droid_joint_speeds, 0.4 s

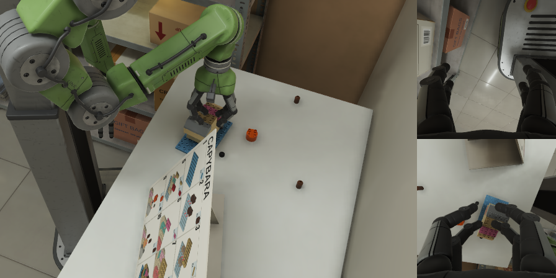R joints -27 -51 65 95 110 151 -26, 292 -119 963, -3 -13 -99, -98 22 0, 30, tips 18 -23 145, 18 23 145, -18 16 145, -18 -16 145. L joints -20 -18 -9 34 155 17 -54, -26 261 525, -8 13 -99, 0 -99 -13, 126, tips 18 74 147, 18 -74 147, -18 -74 147, -18 74 147. Torso joints 821. Base. Camera 172 -843 1815, 10 61 -79, 99 -8 6

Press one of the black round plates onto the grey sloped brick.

[0.20, 0.35, -0.42, -0.18, 0.56, -0.83, -0.70, 0.80, 0.000, -0.015, 0.009, 0.000, 0.025, 0.011, 0.000, 0.040, 0.015, 0.000, -0.044, 0.015, 0.00, 0.00, 0.00, -0.01, -0.01, -0.01, 0.01, 0.00, 0.000, 0.000, 0.000, 0.000, 0.000, 0.000, 0.000, 0.000, 0.000, 0.000, 0.000, 0.000, 0.000, 0.000, 0.000, 0.000]
